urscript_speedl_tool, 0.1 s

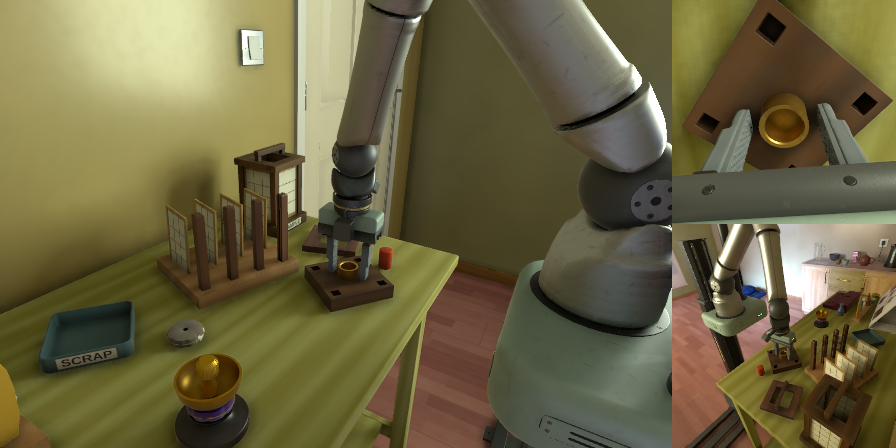R 40 400 706, 0 100 0, 92 0 -39, 54. Base. Camera 442, 2 40 92, 100 -4 0

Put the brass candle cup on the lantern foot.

speedl(in_tool([0.000, 0.000, 0.000, 0.00, 0.00, 0.00]), a=5)
rq_move(98)
set_base([0.000, 0.000, 0.00])
